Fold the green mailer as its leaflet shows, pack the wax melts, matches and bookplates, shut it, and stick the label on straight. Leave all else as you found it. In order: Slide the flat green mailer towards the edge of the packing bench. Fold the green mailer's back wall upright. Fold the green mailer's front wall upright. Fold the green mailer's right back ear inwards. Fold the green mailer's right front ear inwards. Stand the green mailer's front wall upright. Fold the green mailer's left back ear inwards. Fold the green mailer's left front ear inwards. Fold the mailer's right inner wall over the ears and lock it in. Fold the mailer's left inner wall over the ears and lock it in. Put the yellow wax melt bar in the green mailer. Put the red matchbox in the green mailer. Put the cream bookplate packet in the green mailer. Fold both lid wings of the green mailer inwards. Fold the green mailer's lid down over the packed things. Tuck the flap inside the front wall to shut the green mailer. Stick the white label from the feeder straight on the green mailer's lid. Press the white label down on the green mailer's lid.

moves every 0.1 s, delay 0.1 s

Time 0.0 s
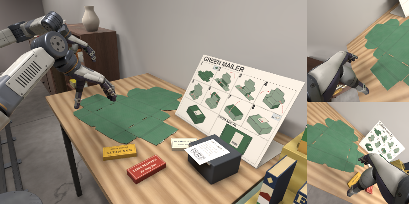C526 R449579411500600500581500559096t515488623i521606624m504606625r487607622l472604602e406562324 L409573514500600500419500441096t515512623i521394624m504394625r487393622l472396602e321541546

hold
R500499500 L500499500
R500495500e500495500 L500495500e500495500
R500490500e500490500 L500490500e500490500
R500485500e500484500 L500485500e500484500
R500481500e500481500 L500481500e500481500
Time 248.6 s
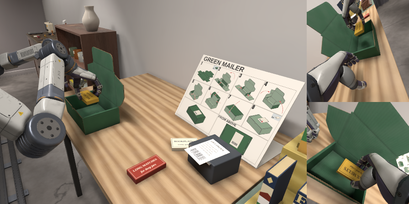C526 R429593455500600500578500562047t515513625i521576625m504576625r488576622l473572609e425583366 L395602502506600496413507549070t515496625i521411626m504410625r487410622l473411609e294576511

R496542506500502500500
R499544502
R500539500
R500529499e495505490
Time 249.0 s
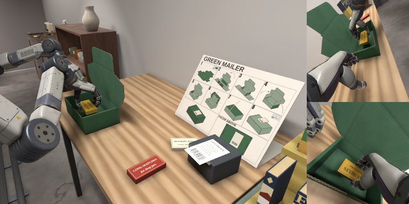C526 R427609459500600500581500559047t515513625i521576625m504576625r488576622l473572609e419588366 L395602502506600496413507550070t515496625i521411626m504410625r487410622l473411609e294576511

R500520500
R501512500t500511499i499495499m500498500
Rt500504500i500498500m500499500r500499500
Rt500499500i500501500m500501500r500501500l500501500
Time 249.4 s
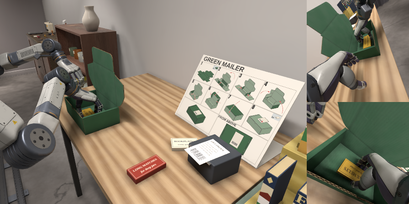C526 R427618459500600500581500559048t515513625i521576625m504576625r488576622l473572609e417589363 L395602502506600496413507549070t515496625i521411626m504410625r487410622l473411609e294576511

Rt500497500i500503500m500503500r500503500l500504500
Rt500495500i500505500m500505500r500506500l500506500
Rt500493500i500509500m500508500r500509500l500514500
Rt500497500i500507500
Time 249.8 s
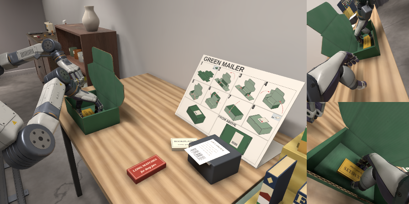C526 R427618459500600500581500559054t515510625i521579625m504579625r487579622l473576609e417589363 L395602502506600496413507549070t515496625i521411626m504410625r487410622l473411609e294576511

Ri500504500
Rt500502500
hold
hold
R500480500
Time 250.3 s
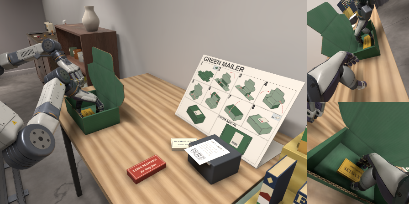C526 R427618459500600500581500559062t515508625i521586626m504585625r487586622l473588609e417589363 L395602502506600496413507549070t515496625i521411626m504410625r487410622l473411609e294576511

R500460500
R501449499
R502453496500498500500t500499500i500501500m500501500r500501500l500501500e515486511
R506459490500495500500
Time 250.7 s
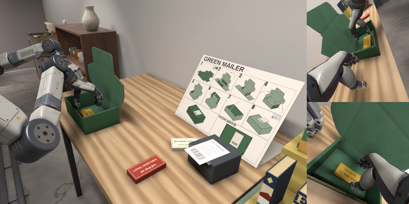C526 R427603458500600501581499559062t515508625i521586626m504585625r487586622l473588609e420587366 L395602502506600496413507549070t515496625i521411626m504410625r487410622l473411609e294576511

R511467483500492500500t500497500i500502500m500503500r500503500l500502500
R516478474499489500500m500502500
R521486467500486500500t500496500i500503500m500504500r500504500l500503499
R525493461500483501500
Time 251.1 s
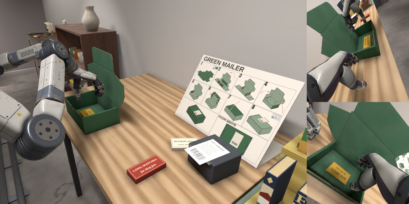C526 R432591451501600500573499569067t515506625i521588626m504588625r487588622l473589609e426582362 L395602502506600496413507549070t515496625i521411626m504410625r487410622l473411609e294576511

R527496458500481501500t500496500i500504500m500504500r500504500l499505498
R528498456500481500500
R528498456500481500500t500496500i500504500m500504500r500503500l500504499
R527498457500481500500r500502500
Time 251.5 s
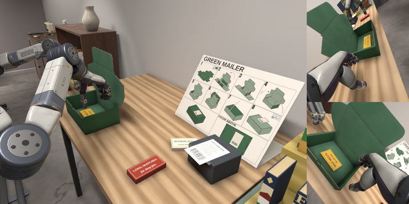C526 R443590434500600500553499585075t515502625i521592626m504592625r487593622l473592608e430574339 L395602502506600496413507549070t515496625i521411626m504410625r487410622l473411609e294576511

R527498458500481501500t500497500i500503500m500503500r500503500l500504498
R528499459500480501500
R528500461500480500500i500502500r500502500
R528502464500481500500t500499500m500501500
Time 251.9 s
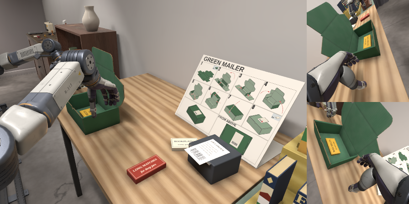C526 R454589417500600500528500596081t515498625i521595626m504595625r487595622l473596606e430560317 L395602502506600496413507549070t515496625i521411626m504410625r487410622l473411609e294576511

R528503468500481500500l500501500
R528504470500481500500
R528504472500480500500
R528505472500480500500
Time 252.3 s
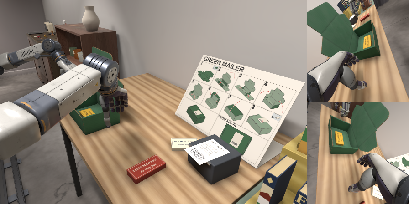C526 R466590404500600501502499600083t515498625i522596626m504596625r487596622l473597606e429551309 L395602502506600496413507549070t515496625i521411626m504410625r487410622l473411609e294576511

R529505474500480500500
R529505473499480500500
R529505473499481500500
R529506473499481500500
